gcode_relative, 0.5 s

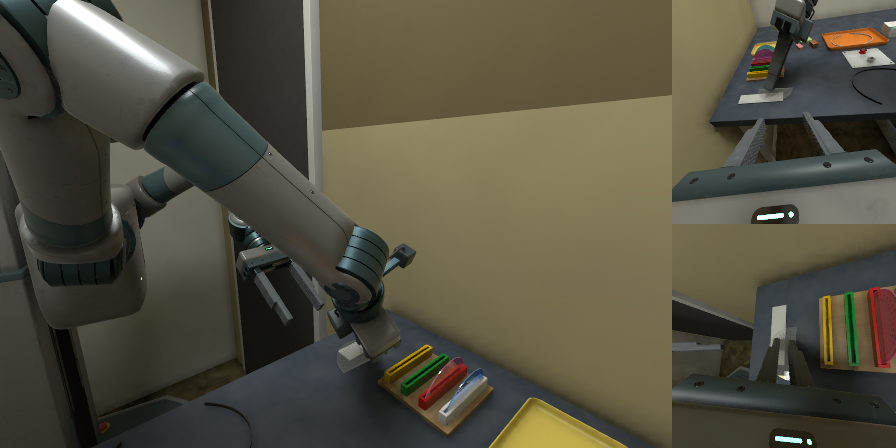R 495 -522 26, 38 45 -80, 7 -88 -47, 16. L 428 -391 48, 23 -79 -56, -96 -28 0, 70. Camera 226 -920 359, 46 86 -23, 88 -47 -1

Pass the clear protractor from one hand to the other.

T1 G91 G1 X21.2 Y23.9 Z-6.4
T2 G91 G1 X0.2 Y0.5 Z0.1
